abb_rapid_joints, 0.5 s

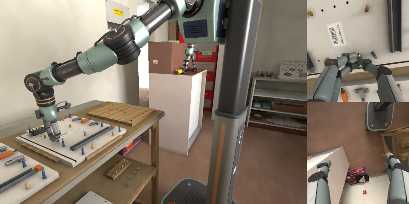R joints -16 87 130 78 -80 -50, 351 -379 280, 0 0 -100, 0 100 0, 126, tips 0 -75 146, 12 74 147, -12 74 147. L joints 5 54 48 65 -70 -39, 362 666 62, 8 -8 -99, -100 3 -8, 0, tips 0 8 145, 12 -9 146, -12 -2 145. Torso joints 900. Base. Camera -333 864 393, 63 -72 -29, -76 -65 0
T_ROB_R: MoveAbsJ [-15.6,87.4,129.6,78.0,-79.7,-49.7], vmax, fine, tool0;
T_ROB_R: g_MoveTo 126.1;
T_ROB_R: Set_thumb [0.0,-74.9,145.6];
T_ROB_R: Set_index [11.5,73.6,146.7];
T_ROB_R: Set_middle [-11.5,73.6,146.7];
T_ROB_L: MoveAbsJ [4.8,53.9,48.4,65.1,-69.8,-38.9], vmax, fine, tool0;
T_ROB_L: g_MoveTo 0.0;
T_ROB_L: Set_thumb [0.0,7.9,144.7];
T_ROB_L: Set_index [11.5,-9.2,146.4];
T_ROB_L: Set_middle [-11.5,-1.6,144.6];
Set_torso [900.2];
Set_base [0.0,0.0,0.0];

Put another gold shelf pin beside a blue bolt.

T_ROB_R: MoveAbsJ [-15.6,87.3,129.6,78.0,-79.7,-49.7], vmax, fine, tool0;
T_ROB_L: MoveAbsJ [7.4,51.9,44.4,63.1,-68.9,-41.3], vmax, fine, tool0;
T_ROB_L: Set_thumb [0.0,2.6,142.5];
T_ROB_L: Set_index [11.5,-1.6,143.5];
T_ROB_L: Set_middle [-11.5,0.7,143.7];
Set_base [0.1,-0.1,0.0];
